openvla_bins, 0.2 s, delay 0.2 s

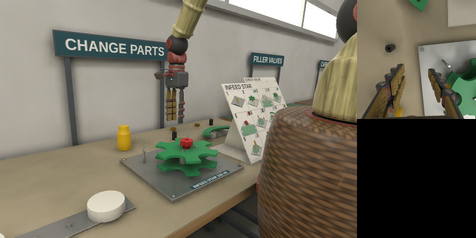R -10 -9 866, -2 97 22, 60 19 -78, 48. Base. Camera 1140, 2 -97 -23

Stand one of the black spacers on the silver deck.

124 139 153 128 113 124 92 128 128 128
